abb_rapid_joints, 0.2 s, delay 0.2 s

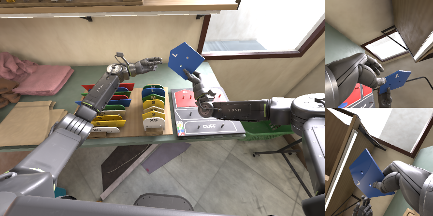R joints 82 34 -120 91 -61 -63 -111, 629 -61 243, 38 84 38, 90 -43 4, 0, tips 15 34 104, 18 45 106, 5 43 104, -10 38 102, -23 40 92. L joints 50 23 -34 62 -55 49 -150, 657 62 262, -19 -95 24, -94 25 25, 14, tips 13 -26 105, 20 -53 106, 6 -52 106, -8 -34 53, -18 -33 49. Torso joints 719. Base. Head 4 51. Camera 131 6 583, 62 5 -78, 8 -100 0
T_ROB_R: MoveAbsJ [82.2,34.1,-119.7,91.3,-60.8,-62.9,-111.0], vmax, fine, tool0;
T_ROB_R: g_MoveTo 0.0;
T_ROB_R: Set_thumb [14.9,34.1,103.9];
T_ROB_R: Set_index [17.5,45.5,106.4];
T_ROB_R: Set_middle [5.4,42.6,104.0];
T_ROB_R: Set_ring [-10.5,38.0,101.9];
T_ROB_R: Set_little [-23.3,40.2,91.6];
T_ROB_L: MoveAbsJ [49.9,22.7,-33.9,62.1,-54.7,49.4,-150.1], vmax, fine, tool0;
T_ROB_L: g_MoveTo 14.2;
T_ROB_L: Set_thumb [13.0,-25.7,104.6];
T_ROB_L: Set_index [20.3,-52.7,105.8];
T_ROB_L: Set_middle [5.7,-52.2,105.5];
T_ROB_L: Set_ring [-8.1,-34.1,53.5];
T_ROB_L: Set_little [-18.2,-32.8,48.8];
Set_torso [718.6];
Set_base [0.0,0.0,0.0];
Set_head [4.4,51.0];

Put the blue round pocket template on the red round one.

T_ROB_R: MoveAbsJ [81.6,35.8,-117.9,95.2,-50.3,-57.8,-109.6], vmax, fine, tool0;
T_ROB_R: Set_thumb [17.8,68.0,82.9];
T_ROB_R: Set_index [15.4,18.6,92.5];
T_ROB_R: Set_middle [4.5,35.4,100.2];
T_ROB_R: Set_ring [-9.0,33.7,100.3];
T_ROB_R: Set_little [-23.1,40.7,91.5];
T_ROB_L: MoveAbsJ [51.3,31.7,-40.8,71.3,-65.0,49.5,-148.7], vmax, fine, tool0;
T_ROB_L: g_MoveTo 14.5;
T_ROB_L: Set_thumb [13.0,-25.8,104.6];
T_ROB_L: Set_index [20.4,-52.6,105.5];
T_ROB_L: Set_middle [5.8,-52.3,105.7];
T_ROB_L: Set_ring [-8.1,-34.2,54.9];
T_ROB_L: Set_little [-17.9,-32.5,49.1];
Set_base [0.0,-0.1,0.0];
Set_head [4.5,51.0];
